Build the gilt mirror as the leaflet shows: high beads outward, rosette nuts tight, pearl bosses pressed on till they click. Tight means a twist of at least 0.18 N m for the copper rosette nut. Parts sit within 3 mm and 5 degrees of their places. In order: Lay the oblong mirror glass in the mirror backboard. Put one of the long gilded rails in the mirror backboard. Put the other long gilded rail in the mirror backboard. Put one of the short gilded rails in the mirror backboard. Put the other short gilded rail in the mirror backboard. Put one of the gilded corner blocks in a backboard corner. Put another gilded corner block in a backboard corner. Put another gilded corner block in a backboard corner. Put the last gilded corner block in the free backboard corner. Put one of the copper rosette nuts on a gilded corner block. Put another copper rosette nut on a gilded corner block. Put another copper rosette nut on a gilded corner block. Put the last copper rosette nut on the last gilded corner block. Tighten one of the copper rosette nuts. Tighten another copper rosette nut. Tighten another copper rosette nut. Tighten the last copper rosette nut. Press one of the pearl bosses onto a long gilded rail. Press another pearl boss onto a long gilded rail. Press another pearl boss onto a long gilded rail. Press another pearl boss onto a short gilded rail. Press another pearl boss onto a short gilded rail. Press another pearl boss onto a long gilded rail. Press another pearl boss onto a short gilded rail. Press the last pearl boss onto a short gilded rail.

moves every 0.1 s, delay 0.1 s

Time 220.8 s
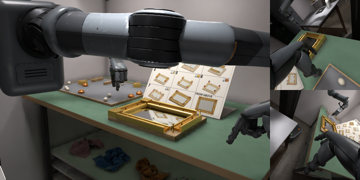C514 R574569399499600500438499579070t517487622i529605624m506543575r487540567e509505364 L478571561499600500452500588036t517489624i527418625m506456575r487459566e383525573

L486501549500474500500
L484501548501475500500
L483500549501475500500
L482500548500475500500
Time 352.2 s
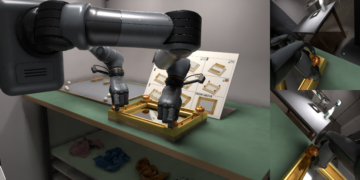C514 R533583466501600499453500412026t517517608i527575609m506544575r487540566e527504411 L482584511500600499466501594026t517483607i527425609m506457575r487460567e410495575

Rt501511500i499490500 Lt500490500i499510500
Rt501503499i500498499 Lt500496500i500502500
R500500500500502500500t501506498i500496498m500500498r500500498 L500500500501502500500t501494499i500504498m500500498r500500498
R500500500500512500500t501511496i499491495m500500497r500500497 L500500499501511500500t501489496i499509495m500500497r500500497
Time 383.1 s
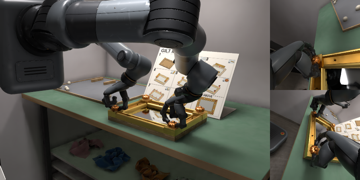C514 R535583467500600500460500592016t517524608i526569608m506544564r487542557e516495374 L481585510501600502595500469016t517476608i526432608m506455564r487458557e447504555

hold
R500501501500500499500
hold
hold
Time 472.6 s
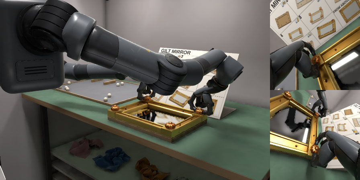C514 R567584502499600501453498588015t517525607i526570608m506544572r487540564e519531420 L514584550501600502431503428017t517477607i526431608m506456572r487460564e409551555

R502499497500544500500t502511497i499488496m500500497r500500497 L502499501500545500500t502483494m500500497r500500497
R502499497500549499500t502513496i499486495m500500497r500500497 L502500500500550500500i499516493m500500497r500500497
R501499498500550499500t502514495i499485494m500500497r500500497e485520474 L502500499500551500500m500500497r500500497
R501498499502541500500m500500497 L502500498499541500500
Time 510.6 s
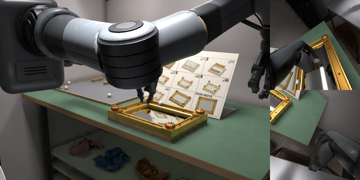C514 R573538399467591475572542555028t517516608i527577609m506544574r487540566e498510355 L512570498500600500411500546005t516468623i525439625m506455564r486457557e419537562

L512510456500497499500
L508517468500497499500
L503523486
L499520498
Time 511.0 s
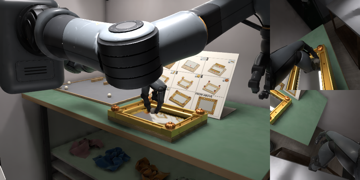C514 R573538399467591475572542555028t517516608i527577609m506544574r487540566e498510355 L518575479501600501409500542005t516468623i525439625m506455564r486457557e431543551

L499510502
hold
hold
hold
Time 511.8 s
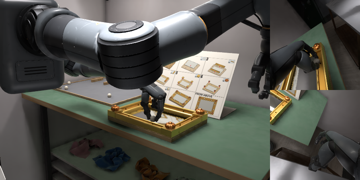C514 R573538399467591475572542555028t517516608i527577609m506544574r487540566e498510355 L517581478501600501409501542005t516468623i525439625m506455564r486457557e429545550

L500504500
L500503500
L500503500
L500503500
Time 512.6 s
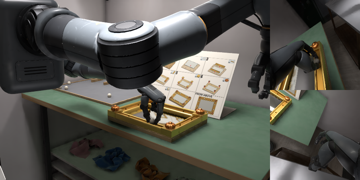C514 R573538399467591475572542555028t517516608i527577609m506544574r487540566e498510355 L517584478501600501409501542005t516468623i525439625m506455564r486457557e428546549

L500502500
L500503500
hold
hold
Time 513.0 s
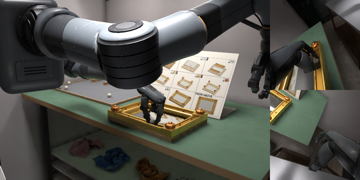C514 R573538399467591475572542555028t517516608i527577609m506544574r487540566e498510355 L517584478502600501409501542005t516468623i525439625m506455564r486457557e428546549

hold
L500503500t505484495i499515494
L500504500t505481494i499518493
L500505501t505480494
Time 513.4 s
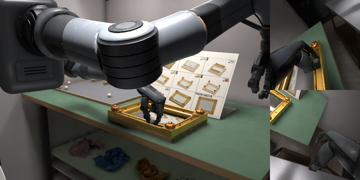C514 R573538399467591475572542555028t517516608i527577609m506544574r487540566e498510355 L517585478502600501409501542004t516468623i525439625m506455564r486457557e428546549

L500506501t505479493i498519492
L500507501
L500508500t505480493
hold
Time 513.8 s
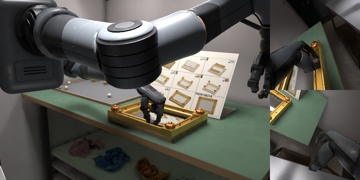C514 R572538399467591475572542555028t517516608i527577609m506544574r487540566e498510355 L517585478502600501409501542004t516467623i525439625m506455564r486457557e428546549

L500508501
hold
hold
L500506501t503490497i499510497
L500505501t500499500i500501500
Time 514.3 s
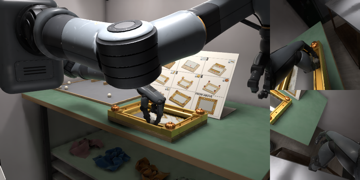C514 R572538399467591475572542555028t517516608i527577609m506544574r487540566e498510355 L517585478502600501409501542004t515467623i525439625m506455564r486457557e428546549

L500504501t500501500i500499500
Lt500502500i500499500
L500499501t500502500i500498500
L500494501t500503500i500497500
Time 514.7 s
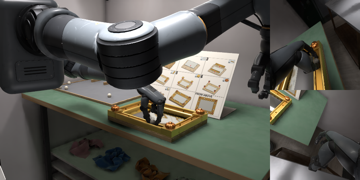C514 R573538399467591475572542555028t517516608i527577609m506544574r487540566e498510355 L517585478501600501409501542007t515470623i525437625m506455564r486457557e428546549

L501490500t501507500i501494500m500501504r500501504
L501488500t501506500i500496500m500501507r500502506
L501487500m500501507r500502507
L501489500m500500506r500501505
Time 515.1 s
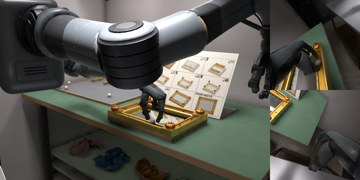C514 R573538399467591475572542555028t517516608i527577609m506544574r487540566e498510355 L517581479501600501409501542015t516476623i525432625m506456569r487459561e429545550

L500494500t501500501m500500504r500501504
Lm500500503
L500499500
hold
Lt500496500i500503500
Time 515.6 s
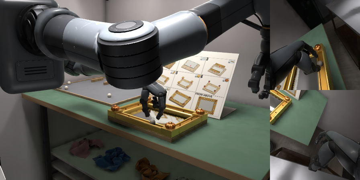C514 R573538399467591475572542555028t517516608i527577609m506544574r487540566e498510355 L517578478501600501409501542015t517476624i525432625m506457574r487460566e430544550

Lt500494500i500505500
Lt500494500
Lt500494500i500505500
Lt500494500i500505500
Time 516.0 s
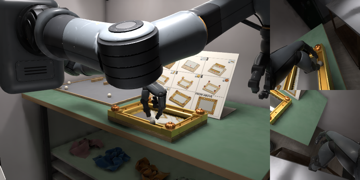C514 R573538399467591475572542555028t517516608i527577609m506544574r487540566e498510355 L517578478501600501409501542008t517471624i525436625m506457575r487460566e430544550

L500502500t500494500i500505500
L500504500t500494500i500505500
L500504500t500494500i500505500
L500503500t500494500i500506500
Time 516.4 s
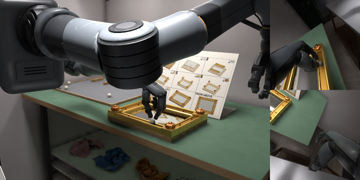C514 R573538399467591475572542555028t517516608i527577609m506544574r487540566e498510355 L517579478501600501409501542000t517464624i524442625m506457575r487460566e430545550

L500503500i499506500
L500503500t500495498i499505498
L500504500t501489496i499511496m500500498r500500498
L500504500t502481493i498518492m500500497r500500497
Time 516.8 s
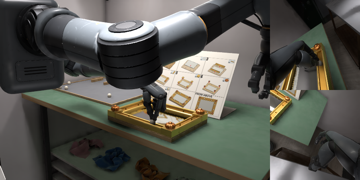C514 R573538399467591475572542555028t517516608i527577609m506544574r487540566e498510355 L518580478502600501409501542000t517459624i524447625m506457575r487460566e430545549

L500504500t503477491i498520490m500500497r500500497
L500505501t503483494i499514493m500500497r500500497
R501501500 L501505501t503489496i499508496m500500497
Lt503493498i499505498r500499499
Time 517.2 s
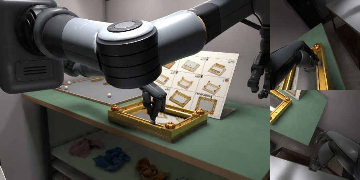C514 R573538399467591475572542555028t517516608i527577609m506544574r487540566e498510355 L517580478502600500409501542000t514457623i524450624m506457571r487460563e430545549

Lm500499500
Lm500500501r500500501
Lr500500501
Lm500500501
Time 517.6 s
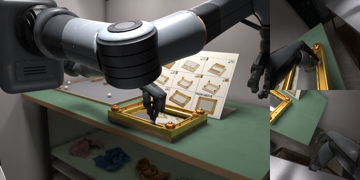C514 R573538399467591475572542555028t517516608i527577609m506544574r487540566e498510355 L517581478502600501409501542000t515458624i524449625m506456570r487459563e430545549

hold
L500500501t502498499i500500499m500500502r500500501
L500496501t502510500i501490501m500500503r500500503
L501496500t502518500i502484500m500500504r500501504
L500496500t501517500i501485500e503495502
L499487500
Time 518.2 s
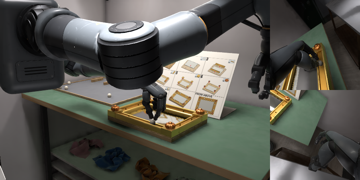C514 R573538399466591475572542555028t517516608i527577609m506544574r487540566e498510355 L518580479501600501409501542001t517466624i525440625m506456573r487460565e430545550

L499478504
L498481521500498500500
L495489538500495500500
L492495548500494500500
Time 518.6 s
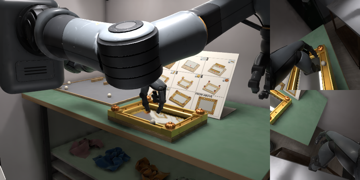C514 R573538399466591475572542555028t517516608i527577609m506544574r487540566e498510355 L517572485502600501408501540016t517476623i525431625m506456575r487460567e427541555

L490498551500494500500
L489500551500494501500
L488500550500494501500
L487500549500494500500
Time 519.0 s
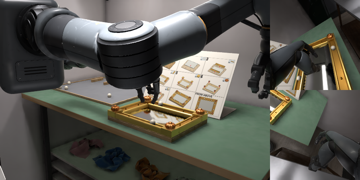C514 R573538399467591475572542555028t517516608i527577609m506544574r487540566e498510355 L513571504501600501405501532016t517476623i525431625m506456575r487460567e416539562

L485501549500494500500e466487516
L483501550500494500500
L482500549500494500500
L480500547500493501500
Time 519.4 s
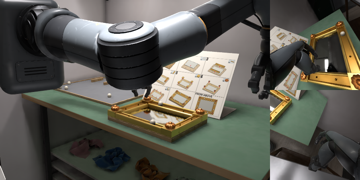C514 R573538399466591475572542555028t517516608i527577609m506544574r487540566e498510355 L506571526502600500403502523016t517476623i525431625m506456575r487460567e401533569

L479501547501493501500
L478501546501494500500
L477500546500494500500
L475500545500494500500
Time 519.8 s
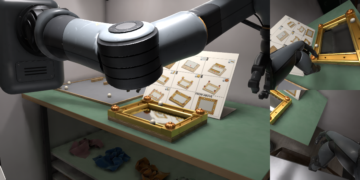C514 R573538399466591475572542555028t517516608i527577609m506544574r487540566e498510355 L497571547501600501401501514016t517476623i525431625m506456575r487460567e385526572

L474500545500494500500e470474500
L473500544500494501500e471471499
L471501543500493501500e473471497
L470502542500493500500e474471495
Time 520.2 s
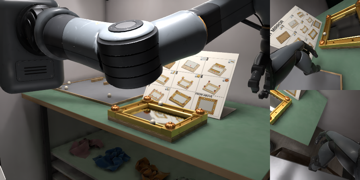C514 R573538399467591475572542555028t517516608i527577609m506544574r487540566e498510355 L486571567501600501400501504016t517476623i525431625m506456575r487460567e372515573

L470503540500494500500e480470495
L470509537500494501500
L473516533500494500500
L481521521
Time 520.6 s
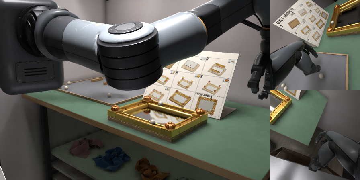C514 R573538399467591475572542555028t517516608i527577609m506544574r487540566e498510355 L471574587501600501400501493016t517476623i525431625m506456575r487460567e361501570

L490522510
L497514503500499501500
hold
L500500500
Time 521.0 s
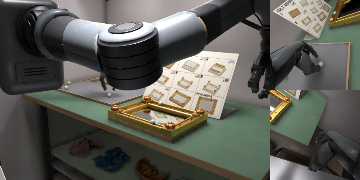C514 R573538399467591475572542555028t517516608i527577609m506544574r487540566e498510355 L467581591501600500400501491016t517476623i525431625m506456575r487460567e360503569

hold
hold
L500504500
L500508500
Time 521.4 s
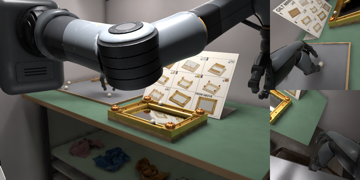C514 R573538399467591475572542555028t517516608i527577609m506544574r487540566e498510355 L467581591501600501400501491016t517476623i525431625m506456575r487460567e361503569

L499511500500499499500
L499513500
L499513500500500500500
L500510500
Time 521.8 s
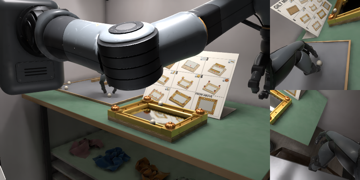C514 R573538399467591475572542555028t517516608i527577609m506544574r487540566e498510355 L467586591501600501401501490016t517476623i525431625m506456575r487460567e361507569

L501506500
L500504500
hold
L500500500
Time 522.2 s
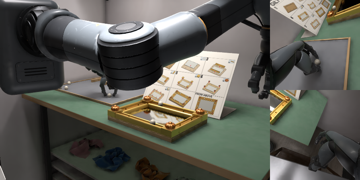C514 R573538399467591475572542555028t517516608i527577609m506544574r487540566e498510355 L467589592501600501400501490016t517476623i525431625m506456575r487460567e361509569

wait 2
Lt500497500i500502500
Lt500492500i499507500
Lt500497500i500504500
Lt501495499i500504499m500500499r500499499
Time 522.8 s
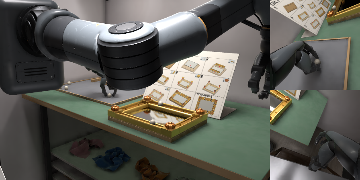C514 R573538399467591475572542555028t517516608i527577609m506544574r487540566e498510355 L467589592501600501400501490009t517471623i525435625m506456575r487460567e361509569

Lt500499500i500501500m500500501r500499500
Lt500497500i500503500m500500501
Lt500501500i500501500m500500501
Lt501496499i500504499m500500498r500500498
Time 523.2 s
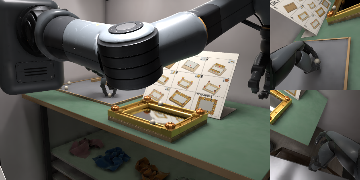C514 R573538399467591475572542555028t517516608i527577609m506544574r487540566e498510355 L467589592501600501400501490007t517470623i525437625m506456576r487459567e361509569

Lt501492497i499507497m500501497r500500497
Lm500500497r500500497
Lt501491498i500508498m500500497r500500497
Lm500500497r500500497
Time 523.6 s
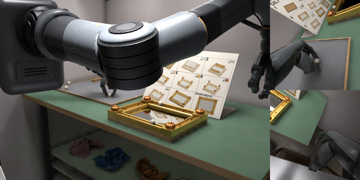C514 R573538399467591475572542555028t517516608i527577609m506544574r487540566e498510355 L467589592501600501400501490005t516468622i525438624m506456572r487459564e361509569

Lm500500497r500500497
Li499509497m500500497r500500497
L500498500t502491498m500500497
L500489500m500500497r500499497
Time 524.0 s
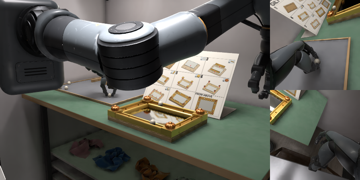C514 R573538399467591475572542555028t517516608i527577609m506544574r487540566e498510355 L467589591501600501400501490004t516468623i525439624m506456568r487459560e361509569

L501477500
L506465497500501500500m500500497
L513460493500502500500r500499499
L526468487500504500500
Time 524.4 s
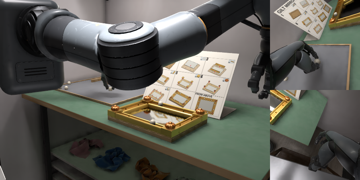C514 R573538399467591475572542555028t517516608i527577609m506544574r487540566e498510355 L469577591502600501400502491004t516468623i525439624m506456565r487458557e361503570

L537481480500507501500m500499499
L543491476500508500500
L544497474500507500500
L544499472500507500500
